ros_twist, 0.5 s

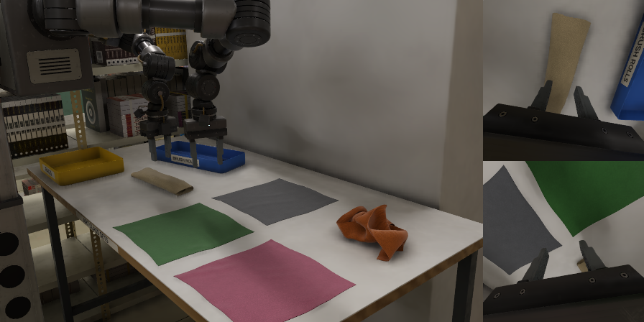R 399 -246 132, 0 0 -100, -94 35 0, 60. L 397 31 92, 0 0 -100, 100 8 0, 43. Base. Camera -282 -1322 514, 57 77 -29, 80 -60 -4

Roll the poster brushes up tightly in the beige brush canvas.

right_twist: {linear: {x: 0.000, y: 0.000, z: 0.000}, angular: {x: 0.00, y: 0.00, z: 0.00}}
right_gripper: {position: 0.060}
left_twist: {linear: {x: 0.002, y: 0.001, z: 0.004}, angular: {x: 0.00, y: 0.00, z: 0.00}}
left_gripper: {position: 0.037}
cmd_vel: {linear: {x: 0.000, y: 0.000}, angular: {z: 0.000}}
